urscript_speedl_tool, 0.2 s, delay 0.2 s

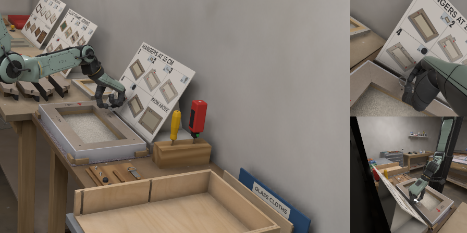R -170 725 1888, 2 100 2, 91 -2 42, 2, tips 22 40 129, 24 70 131, 8 52 83, -14 50 73. Camera 783, 4 36 93, 99 -12 0

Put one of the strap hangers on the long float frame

speedl(in_tool([0.063, -0.034, 0.030, 0.04, -0.05, -0.10]), a=5)
rq_move(255)
set_thumb([0.000, 0.000, 0.000])
set_index([0.000, 0.000, 0.000])
set_middle([0.000, 0.000, 0.000])
set_ring([0.000, 0.000, 0.000])
